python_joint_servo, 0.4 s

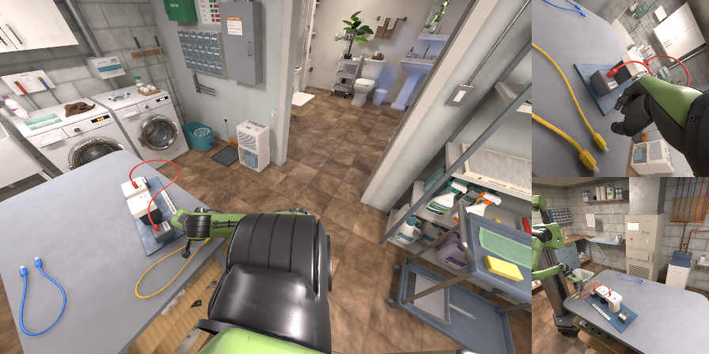R joints -13 38 122 -69 30, 434 -366 81, 11 -31 -94, 96 -20 18, 25, tips 15 27 125, 24 67 125, 7 67 125, -10 40 66. Torso joints 817. Base. Head -77 44. Camera 67 -81 696, 16 -70 -69, -98 -22 0
arm.servo_j([-0.234, 0.657, 2.138, -1.209, 0.525])
arm.gripper.move(0.025)
arm.move_thumb(0.015, 0.027, 0.125)
arm.move_index(0.024, 0.067, 0.125)
arm.move_middle(0.007, 0.067, 0.125)
arm.move_ring(-0.010, 0.040, 0.066)
torso.move(0.817)
base.move(0.000, 0.000, 0.000)
head.move(-1.352, 0.768)

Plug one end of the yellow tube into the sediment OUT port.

arm.servo_j([-0.231, 0.651, 2.137, -1.212, 0.518])
arm.move_middle(0.006, 0.067, 0.125)
arm.move_ring(-0.010, 0.041, 0.065)
base.move(0.000, 0.000, -0.053)
